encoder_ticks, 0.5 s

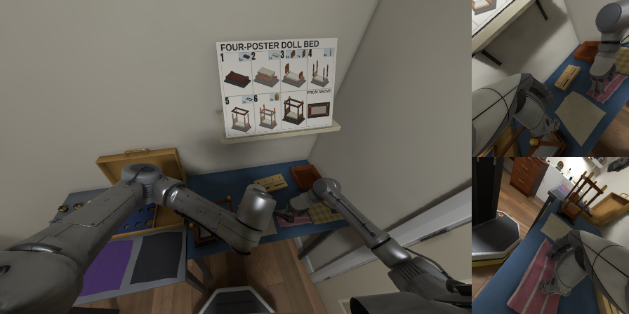R joints 8 40 -19 97 76 -80 -75, 465 -316 16, 0 0 -100, -7 100 0, 53, tips 13 17 134, 26 87 136, 7 86 135, -11 43 71. L joints 62 16 -90 128 22 -106 107, 413 -105 233, 0 0 -100, -98 20 1, 32, tips 15 -26 134, 26 -75 135, 6 -75 135, -11 -43 72. Torso joints 863. Base. Head -4 45. Camera 135 -7 784, 70 -5 -71, -7 -100 0
2138,2502,1835,3155,2911,1134,1189,53,13,17,134,26,87,136,7,86,135,-11,43,71,2754,2229,1024,3505,2304,843,3260,32,15,-26,134,26,-75,135,6,-75,135,-11,-43,72,863,0,0,2048,2003,2560

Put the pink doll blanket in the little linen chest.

2137,2505,1835,3148,2911,1134,1182,14,15,39,131,24,70,133,7,70,133,-11,43,65,2754,2229,1024,3506,2304,842,3260,33,14,-26,134,26,-76,135,6,-75,135,-11,-43,72,863,0,0,2048,2003,2559
